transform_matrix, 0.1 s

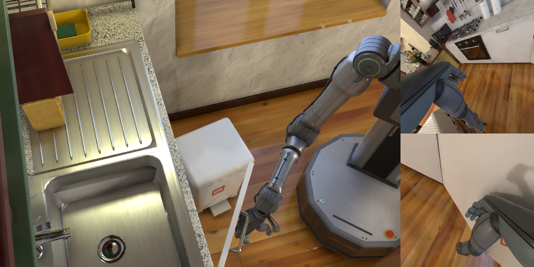R 552 -348 464, -13 38 -91, 62 -69 -38, 72, tips 18 11 148, 25 101 149, 5 100 149, -15 101 145, -33 104 130. L 444 407 1194, 0 0 -100, -100 0 0, 114, tips 18 13 147, 25 -124 148, 5 -124 149, -15 -125 145, -33 -123 122. Camera 1197 -324 2241, -46 -22 -86, -48 88 4
right matrix: 0.774 0.619 -0.134 0.552 0.617 -0.688 0.383 -0.348 0.145 -0.379 -0.914 0.464; gripper: 0.072; thumb: 0.018 0.011 0.148; index: 0.025 0.101 0.149; middle: 0.005 0.100 0.149; ring: -0.015 0.101 0.145; little: -0.033 0.104 0.130
left matrix: 0.001 -1.000 -0.001 0.444 -1.000 -0.001 -0.001 0.407 0.001 0.001 -1.000 1.194; gripper: 0.114; thumb: 0.018 0.013 0.147; index: 0.025 -0.124 0.148; middle: 0.005 -0.124 0.149; ring: -0.015 -0.125 0.145; little: -0.033 -0.123 0.122

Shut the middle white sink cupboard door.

right matrix: 0.779 0.615 -0.128 0.571 0.606 -0.683 0.409 -0.416 0.164 -0.395 -0.904 0.472; index: 0.025 0.100 0.149; little: -0.033 0.103 0.130
left matrix: 0.001 -1.000 0.000 0.444 -1.000 -0.001 0.000 0.407 0.000 0.000 -1.000 1.194
